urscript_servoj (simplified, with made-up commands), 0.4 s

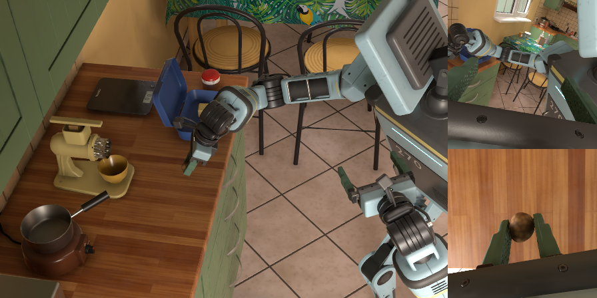R joints 73 53 -32 99 -135 101 55, 574 -450 75, 37 -25 -90, -57 -82 0, 30. L joints 88 19 -15 102 -56 83 -17, 407 71 407, -35 -93 -7, -93 34 11, 110. Torso joints 430. Camera 1207 772 1484, -38 -61 -70, -82 56 -4
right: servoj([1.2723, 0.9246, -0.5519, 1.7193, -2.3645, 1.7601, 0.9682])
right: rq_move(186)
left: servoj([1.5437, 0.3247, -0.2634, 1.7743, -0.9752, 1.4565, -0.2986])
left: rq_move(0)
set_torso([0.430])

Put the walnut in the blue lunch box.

right: servoj([1.0928, 1.1918, -0.4028, 1.8108, -2.1991, 1.6866, 0.9960])
right: rq_move(207)
left: servoj([1.5478, 0.3248, -0.2625, 1.7738, -0.9743, 1.4561, -0.2963])
